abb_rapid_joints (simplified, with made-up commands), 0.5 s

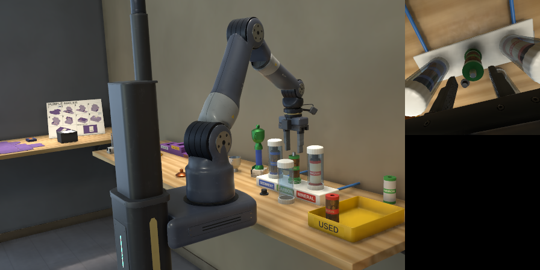R joints -16 38 82 0 60 15, 520 134 171, 0 1 -100, 1 -100 -1, 56. Torso joints 526. Base. Camera -588 -1045 503, 51 84 -16, 85 -52 -5
MoveAbsJ [-16.0,37.8,81.8,0.4,60.0,15.1], v10, fine, tool0;
g_MoveTo 55.9;
Set_torso [526.5];
Set_base [0.0,0.0,0.0];

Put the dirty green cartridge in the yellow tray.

MoveAbsJ [-16.0,42.0,83.4,0.3,54.3,15.1], v100, fine, tool0;
g_MoveTo 35.9;
Set_base [0.1,0.0,0.0];
